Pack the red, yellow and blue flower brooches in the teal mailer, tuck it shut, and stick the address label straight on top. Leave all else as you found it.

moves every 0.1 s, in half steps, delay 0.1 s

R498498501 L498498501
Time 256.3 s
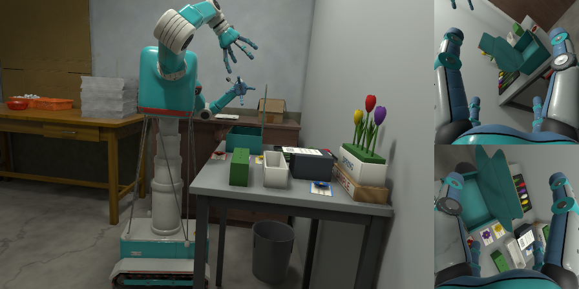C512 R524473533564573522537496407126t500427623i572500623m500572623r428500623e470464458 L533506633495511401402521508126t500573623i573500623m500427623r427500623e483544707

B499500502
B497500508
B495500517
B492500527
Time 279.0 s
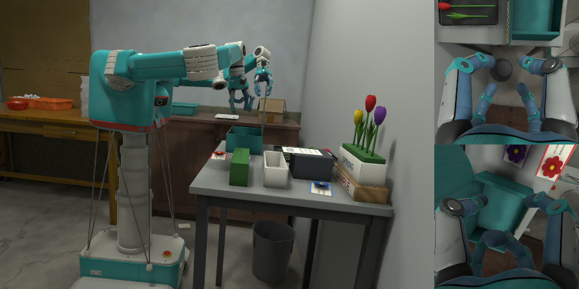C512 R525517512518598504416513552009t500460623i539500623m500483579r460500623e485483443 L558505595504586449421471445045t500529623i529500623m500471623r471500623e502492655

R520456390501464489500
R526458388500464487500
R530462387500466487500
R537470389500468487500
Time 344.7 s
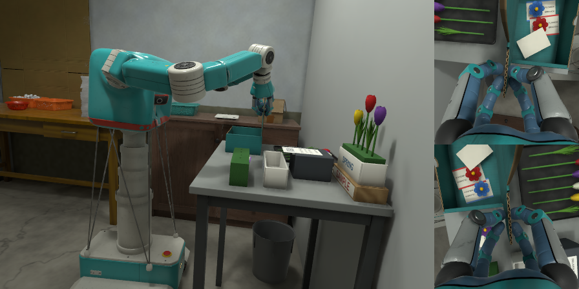C512 R545519507520586547551532420011t500491623i512500624m500515623r488500623e482498439 L556518573506586449429468438007t500510624i514500623m500489625r488500623e504494648

R487498504503532509500t500505500m500497500r506500500 L485498499497468511500i495500500r506500500
R485498505506536511500t500500499m500500499r506500500 L485498499497464511500i495500500r506500499
R485498507508536510500t500499499i501500500m500500499r506500499 L484498497497462511500i495500500m500501499r501500499
R486498509508536510500t500505498i496500499m500493497r505500497 L484498495497464511500i494500500
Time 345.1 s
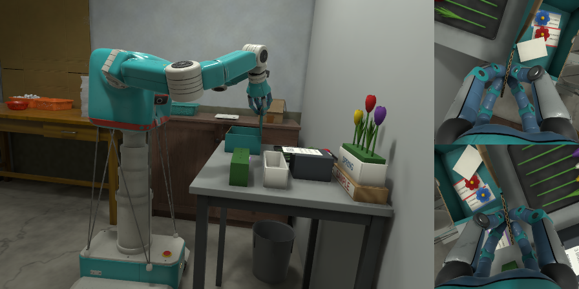C512 R543519507525586544526538411011t500491623i513500623m500516624r493500624e480498437 L554519573512586450450462422010t500511623i509500624m500488624r492500624e503495651

R486496509507536508500t500509497i491500496m500487495r509500494 L484496495495464510500t500498499i497500498m500505498r505500498
R487496511509536508500t500512495i487500494m500482492r513500491 L485498492493464511500t500495497i493500495m500510495r510500495
R487498513510536505500t500511494i489500494 L484498491492464509500t500491496i488500492m500515492r515500493
R488498515510538505500 L484498489492462509500t500491495i487500492m500516491r514500492
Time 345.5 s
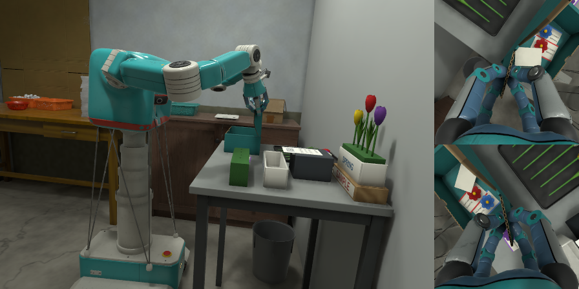C512 R541519509532586541498544410006t500493624i509500622m500513623r494500623e479498436 L551519572519585451476456413008t500510623i508500623m500488623r494500623e502495654

R488498515510538505500m500486493 L484498489492462507500m500515492
R487498517511536503500 L484498489491464505500r514500492e497512503
R487498517513536500500 L483498487489464504500
R485500518514534497500 L480500485486464503500
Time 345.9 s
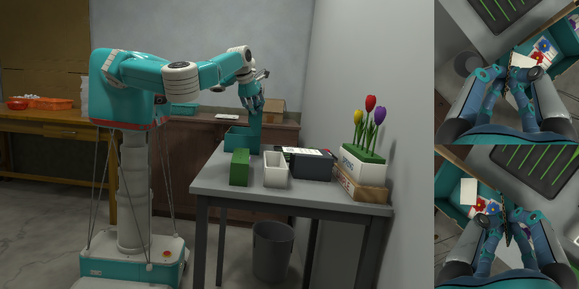C512 R539519511541584537472550418006t500493624i510500622m500512623r494500623e478499435 L548519570529583453503450413007t500509623i508500623m500489623r494500623e501497656

R484502520517532494500 L478502486482466502500
R482502521518532492500 L478504484480468498500
R480504522520530491500 L476506485478470497500
R478506522521528487500 L473508484475472494500
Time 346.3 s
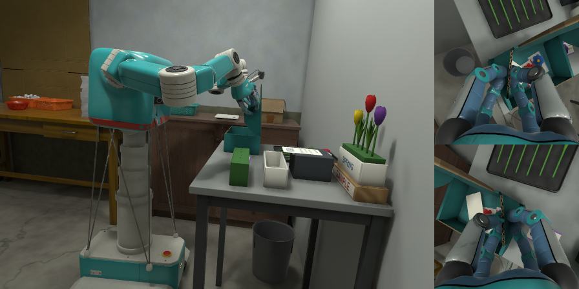C512 R535520514554577534456560434006t500492624i510500621m500512623r493500623e477502434 L544520569542577452524439424008t500510623i508500623m500489623r493500624e499501659

R476510523524524484500 L473512484473474490500
R474516523527520478500 L472518484471478489500
R471522520528512476500 L468524485470486485500
R468528519527504472500 L465530489470494479500
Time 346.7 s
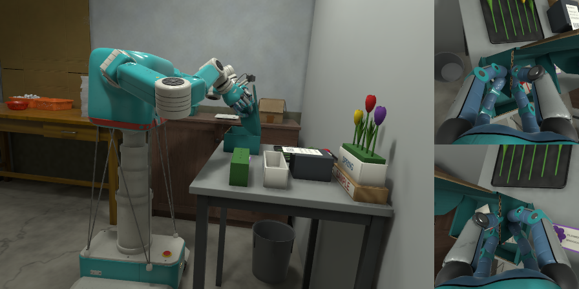C512 R531523517571561534457576452010t500489625i511500621m500513623r492500624e472512433 L539522567558562447529423443010t500512624i509500622m500489623r491500625e495512662

R465534516524496471500 L466536492471504476500
R466538513520488470500 L468540494475512475500
R472540510515482474500e422576486 L473540494482516477500
R475538513510478480500e408614514 L479540494489518480500
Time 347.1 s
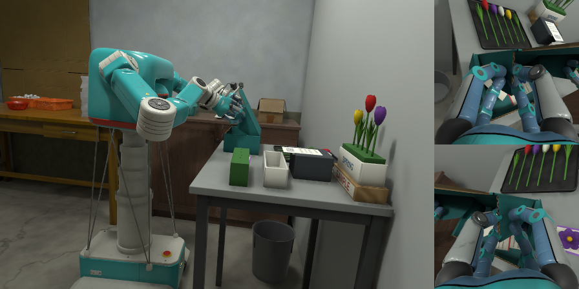C512 R525529519582540541479588457014t500487626i513500621m500515623r491500624e460528431 L533528568567539437510411455012t500514624i510500622m500488623r490500626e483527669

R481536506507480483500e386640542 L484538495492520482500r519500488e449550519
R485538501504480482500e391602534 L485538494494522481500e446548516
R489536497503478482500e416550507 L488536496496522482500e456534515
R493528498501482485500e445516493 L494530494498520488500e470518512
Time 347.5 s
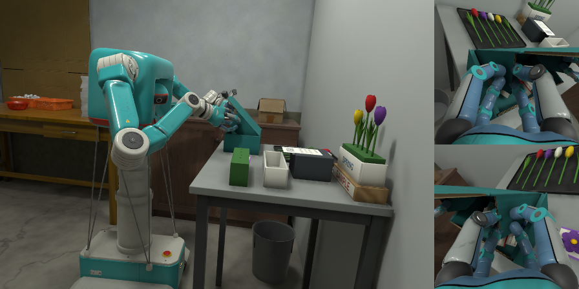C512 R521536519582529549497588454016t500486627i515500622m500516623r490500625e440549438 L530535569566527430490411456013t500514625i511500622m500488623r489500626e473537672

R497520499501486491500e468500487 L497522492498514494500e484508508
L498512494497510499500e495500504
Le503494503
R504502501
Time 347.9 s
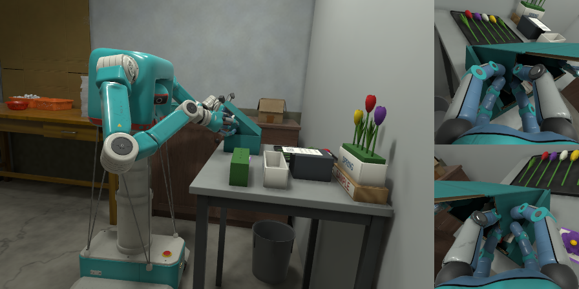C512 R521538519582526551502588453017t500486627i516500622m500516624r489500625e436551438 L529537569565524428485411457013t500515625i512500623m500488623r489500626e469539673

hold
Rt500512494i489500496m500488495r512500493 Li484500493m500514493r519500489
R504500499t500503499i497500499m500497499r503500499 L503500495t500494496i492500497m500506496r510500493e505494503
R503498497t500499500i501500500m500501500r499500500e495494491 L503498495t500504498i505500500m500494499r495500496e503498501
R501496497t500498499i502500500m500503500r498500499e492498496 L501496497t500509498i513500500m500488500r487500497e501498502
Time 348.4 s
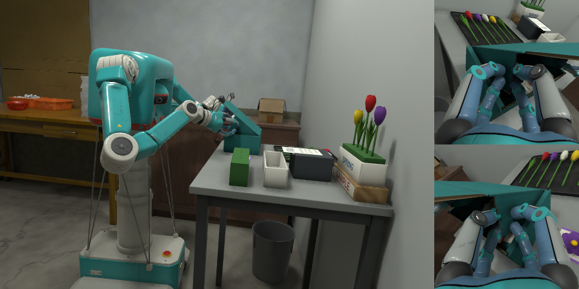C512 R521538518582525552503588453019t500484627i517500622m500516623r488500626e436551438 L529537568565524427484411457015t500516624i512500622m500487622r488500625e469540673

R499496498t500497499i504500500m500504500r497500499e493500498 Lt500510499i514500501m500486501r486500498e499498503
R497496499t500495499i506500501m500506501r494500499e494502500 L499494503t500508500m500487502r488500499e496500501
R497496497t500487497i514500501m500515500r484500498e494504502 L499494503t500503500i505500501m500490501r495500500e496504499
Rt500491497i511500501m500515500r488500498 L498496501i501500500e497502499
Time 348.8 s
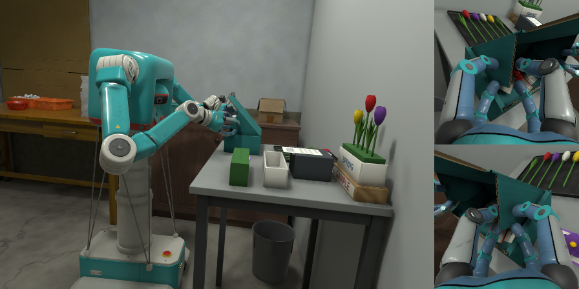C512 R521537518580525554503589454032t500478626i523500623m500523624r482500624e434552439 L529536569563524426485411458039t500526623i525500623m500473623r475500623e468540673

R496494499502498499500t500496498i506500501m500507500r493500499 L497494503500502500500t500499500m500501500e497500503
R485486499504494499500t500502499i499500500m500499500e486500496 L485486507498506501500e489500510
R473480496504488499500i496500500e474500492 L474480511496512499500m500504500e481498519
R471478489505484496500i496500500m500496500e473486475 L472480518493516498500e480482534
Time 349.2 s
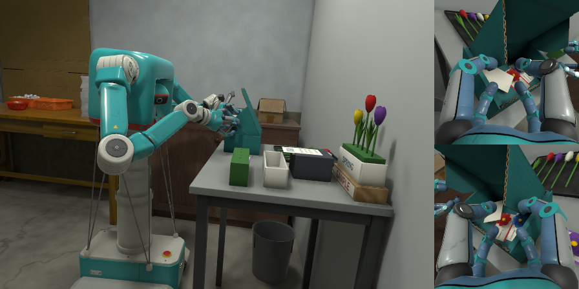C512 R517535518578524559506590456040t500474623i528500623m500528623r475500623e432552438 L526534570559523423483410460038t500525623i525500623m500474623r475500623e466540675

R473482484509482495500i497500500m500497500 L480482523491518499500e488460546
R481486481509480497500 L489486523489520499500
R488490483508484497500 L494488519491516499500
R495494491504492499500 L498494513496508499500
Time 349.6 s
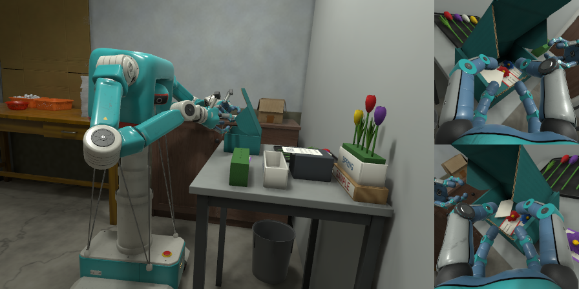C512 R513532514570518569514592463037t500475623i525500623m500525623r475500623e428542427 L523531574548517414477408469036t500525623i525500623m500475623r475500623e465530684

hold
L498498501
hold
hold
R508478497495498497500t500499500i502500500m500501500r499500500 L499486498504498501500t500502500i502500500m500498500r498500500
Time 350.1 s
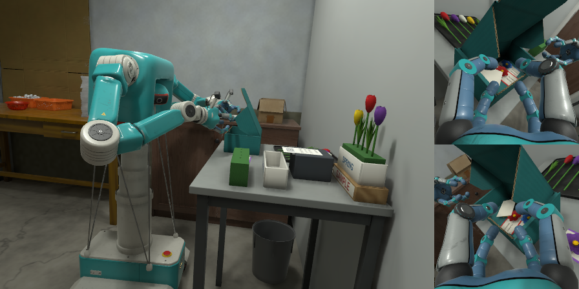C512 R513532514569517570514592463037t500475623i525500623m500525623r475500623e428541426 L523531575547516413477408470036t500525623i525500623m500475623r475500623e465528685

R516456497487496494500t500490500i510500500m500510500r490500500 L499476498509496503500t500504500i504500500m500496500r496500500
R520434497478494492500t500482500i518500500m500518500r482500500 L500468500515494506500t500504500
R520416497474492492500t500476500i524500500m500525500r476500500 L501460504517492507500
R523396499472488491500t500474500i527500500m500528500r473500500 L500450506520490508500
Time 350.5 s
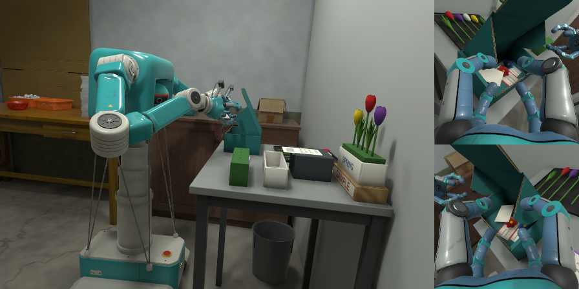C512 R517518514567524570521585452068t500458624i540500624m500540624r460500624e440529421 L523525575550526418482410460044t500529623i529500623m500472623r471500623e469525684

R528386503467486490500t500480499i522500499m500522499r478500499 L501442508524488509500
R536382513467484490500t500488499m500513499 L500436506527486510500e556430485
R544388525468482492500i506500499r494500499 L499432503527484510500e562422477
R556400540470480493500 L498430494526482508500e567422461
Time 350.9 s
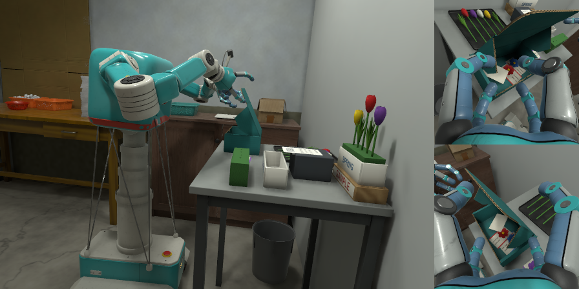C512 R525494516560537571533569436108t500439623i561500623m500561623r439500623e460504421 L523512576555545430493418443045t500529623i529500623m500471623r471500623e481510681

R565418554471480495500 L497432486524482509500e570422443
R577456565472478497500 L497438472525480511500
R584498569472476497500 L496448457524478509500
R582542561476474497500 L497458442523478507500
